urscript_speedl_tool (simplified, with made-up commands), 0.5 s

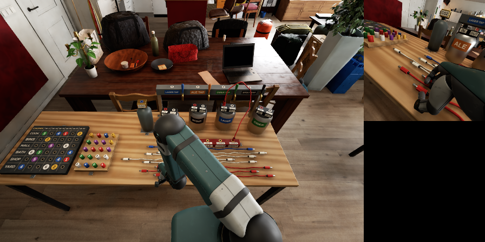R -137 926 381, -43 90 -4, -17 -4 98, 14, tips 17 26 107, 17 67 108, 7 43 74. Base. Camera 949, 0 76 65, 100 0 0

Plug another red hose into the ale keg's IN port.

speedl(in_tool([-0.014, 0.011, 0.031, 0.00, -0.02, 0.00]), a=5)
rq_move(227)
set_thumb([0.000, 0.004, 0.000])
set_index([0.000, -0.003, -0.001])
set_middle([0.000, 0.000, 0.000])
set_base([0.000, 0.000, 0.000])
